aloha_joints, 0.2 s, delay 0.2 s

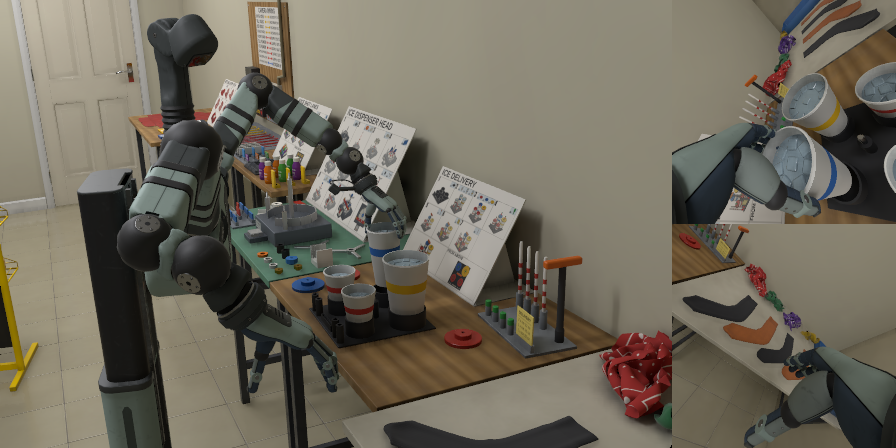R joints 170 40 -100 77 -78 -35 -33, 214 -643 324, 0 0 -100, 100 0 0, 81, tips 13 -10 103, 18 89 104, 3 90 105, -11 90 102. L joints 149 41 5 109 4 -16 -68, 505 270 201, 1 1 -100, -76 65 0, 81, tips 13 5 104, 18 -90 102, 3 -86 105, -11 -83 102. Torso joints 752. Base. Camera 186 -1502 813, 11 95 -31, 99 -13 -5
[2.592, 0.713, 0.090, 1.909, 0.070, -0.282, -1.178, 1.00, 0.013, 0.005, 0.104, 0.018, -0.090, 0.102, 0.003, -0.086, 0.105, -0.011, -0.083, 0.102, 2.967, 0.692, -1.753, 1.341, -1.363, -0.617, -0.583, 1.00, 0.013, -0.010, 0.103, 0.018, 0.089, 0.104, 0.003, 0.090, 0.105, -0.011, 0.090, 0.102, 0.752, 0.000, 0.000, 0.000]

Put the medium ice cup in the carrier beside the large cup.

[2.521, 0.718, 0.117, 1.873, 0.081, -0.283, -1.193, 0.82, 0.012, -0.016, 0.105, 0.017, -0.071, 0.106, 0.004, -0.070, 0.105, -0.011, -0.083, 0.102, 2.968, 0.691, -1.752, 1.339, -1.364, -0.620, -0.579, 1.00, 0.013, -0.010, 0.103, 0.018, 0.089, 0.104, 0.003, 0.090, 0.105, -0.011, 0.090, 0.102, 0.751, 0.000, 0.000, 0.000]
